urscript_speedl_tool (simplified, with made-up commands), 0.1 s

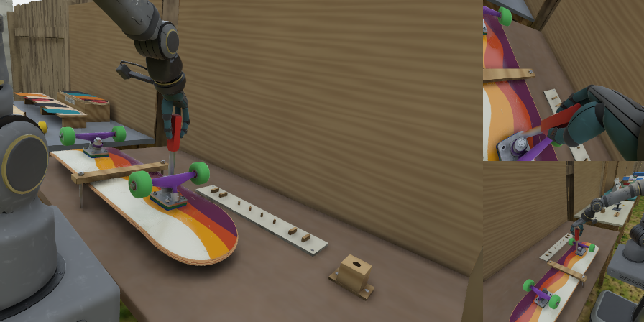R -140 143 652, 0 100 -1, 30 1 95, 23, tips 13 21 104, 18 56 105, 3 57 105. Base. Camera 377, 4 28 96, 99 -14 0

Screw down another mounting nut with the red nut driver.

speedl(in_tool([0.000, 0.000, 0.000, 0.03, 0.00, 1.68]), a=5)
rq_move(230)
set_thumb([0.000, 0.000, 0.000])
set_index([0.000, 0.000, 0.000])
set_middle([0.000, 0.000, 0.000])
set_base([0.000, 0.000, 0.00])
